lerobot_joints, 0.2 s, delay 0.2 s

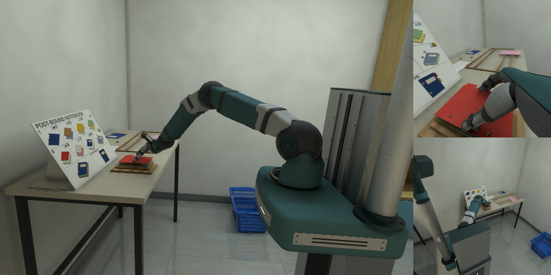R joints 44 68 67 -14 57, 661 -532 58, 72 0 -70, 7 -100 7, 74, tips 17 0 126, 21 81 125, 4 98 125. Torso joints 637. Base. Camera 283 630 477, 3 -97 -25, -100 -4 6
{"j1.pos": 44.1, "j2.pos": 68.3, "j3.pos": 67.1, "j4.pos": -14.3, "j5.pos": 56.5, "grip.pos": 77, "thumb_x.pos": 16.7, "thumb_y.pos": 0.4, "thumb_z.pos": 126.3, "index_x.pos": 21.0, "index_y.pos": 81.0, "index_z.pos": 125.5, "middle_x.pos": 4.2, "middle_y.pos": 98.1, "middle_z.pos": 125.4, "t1.pos": 637.2, "forward.pos": 0.0, "left.pos": 0.0, "turn_left.pos": 0.0}

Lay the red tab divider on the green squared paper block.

{"j1.pos": 44.1, "j2.pos": 68.9, "j3.pos": 66.7, "j4.pos": -14.5, "j5.pos": 56.5, "grip.pos": 61, "thumb_x.pos": 15.8, "thumb_y.pos": 7.7, "thumb_z.pos": 127.2, "index_x.pos": 21.0, "index_y.pos": 81.0, "index_z.pos": 125.5, "middle_x.pos": 4.4, "middle_y.pos": 89.4, "middle_z.pos": 125.3, "t1.pos": 637.2, "forward.pos": -0.1, "left.pos": 0.0, "turn_left.pos": 0.0}
